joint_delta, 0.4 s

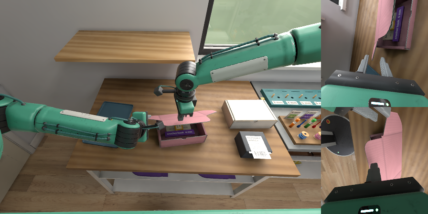R joints 108 26 -121 111 98 -63 -18, 510 -87 237, 0 0 -100, 99 12 0, 0. L joints 74 34 -106 125 14 -72 14, 532 48 182, 71 -25 -66, -68 -1 -73, 34. Torso joints 726. Base. Head -1 49. Camera 134 -1 734, 66 -1 -75, -1 -100 0

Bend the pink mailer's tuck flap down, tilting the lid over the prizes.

R501500500501500500500501 L492499490439487560505466 B500500500
